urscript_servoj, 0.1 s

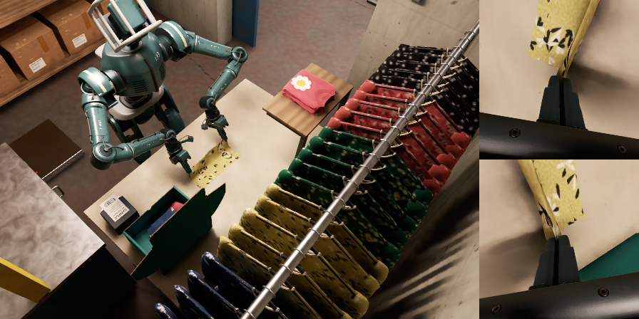R joints 84 35 -114 119 38 -70 10, 449 -115 69, 52 1 -86, 86 0 52, 2. L joints 66 43 -94 121 33 -78 -4, 443 139 68, 51 0 -86, -86 -1 -51, 2. Torso joints 422. Base. Camera 1163 -617 1501, -34 42 -84, 75 66 3
servoj([1.4699, 0.6149, -1.9950, 2.0684, 0.6680, -1.2230, 0.1734]) # right
rq_move(250) # right
servoj([1.1434, 0.7517, -1.6325, 2.1045, 0.5801, -1.3668, -0.0688]) # left
rq_move(250) # left
set_torso([0.422])
set_base([0.000, 0.000, 0.0000])

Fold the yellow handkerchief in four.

servoj([1.4149, 0.6141, -2.0242, 2.0986, 0.5525, -1.2478, 0.2447]) # right
rq_move(242) # right
servoj([1.1049, 0.7558, -1.6852, 2.1330, 0.4758, -1.3627, -0.0022]) # left
rq_move(242) # left
set_torso([0.424])
